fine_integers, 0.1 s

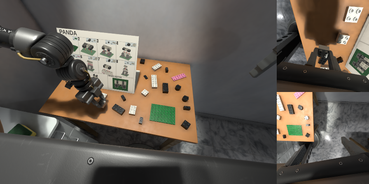R 371 -351 323, 0 0 -100, 18 -98 0, 110. L 354 218 62, -7 -22 -97, 95 -30 0, 30. Camera 121 7 540, 55 6 -83, 10 -99 0
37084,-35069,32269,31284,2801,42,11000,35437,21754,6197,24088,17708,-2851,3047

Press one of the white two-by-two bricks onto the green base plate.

37072,-35044,32297,31291,2806,48,11000,35639,15861,6468,23650,18097,-2864,34
